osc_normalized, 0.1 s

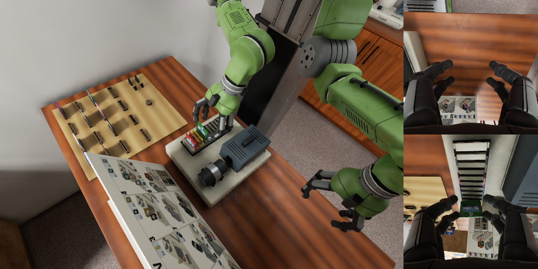R 333 82 128, 29 -10 -95, 0 99 -10, 46, tips 19 -31 146, 18 31 146, -18 32 147, -18 -31 146. L 259 444 150, 0 0 -100, 0 100 0, 67, tips 18 41 146, 18 -41 146, -18 -41 146, -18 41 146. Base. Camera 600 329 623, -39 -39 -83, -78 62 8

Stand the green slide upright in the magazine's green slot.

[0.006, 0.004, -0.017, 0.000, 0.000, 0.000, 0.26, 0.000, 0.000, 0.000, 0.000, 0.000, 0.000, 0.000, 0.000, 0.000, 0.000, 0.000, 0.000, 0.000, 0.000, 0.000, 0.000, 0.000, 0.000, -0.06, 0.000, 0.000, 0.000, 0.000, 0.000, 0.000, 0.000, 0.000, 0.000, 0.000, 0.000, 0.000, 0.000, 0.000, 0.000]
